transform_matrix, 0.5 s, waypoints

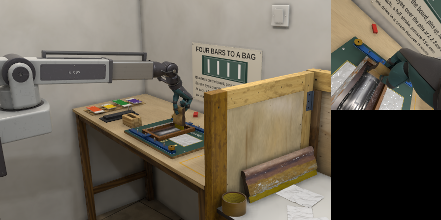R 763 -22 101, -22 0 -98, 98 0 -22, 10, tips 15 32 122, 24 57 122, 6 57 121, -8 28 64, -17 31 56. Base. Camera -258 -1422 645, 53 79 -29, 82 -57 -4
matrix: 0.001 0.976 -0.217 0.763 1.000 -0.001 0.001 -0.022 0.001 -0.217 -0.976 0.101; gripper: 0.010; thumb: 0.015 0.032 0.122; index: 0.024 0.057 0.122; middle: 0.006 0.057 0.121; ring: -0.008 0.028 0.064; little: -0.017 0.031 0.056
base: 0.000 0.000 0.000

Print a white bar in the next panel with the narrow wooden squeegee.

matrix: 0.001 0.974 -0.227 0.746 1.000 -0.001 0.001 -0.022 0.001 -0.227 -0.974 0.097; gripper: 0.000; thumb: 0.019 0.061 0.109; index: 0.021 0.045 0.118; middle: 0.005 0.047 0.116; ring: -0.008 0.028 0.063; little: -0.016 0.030 0.058
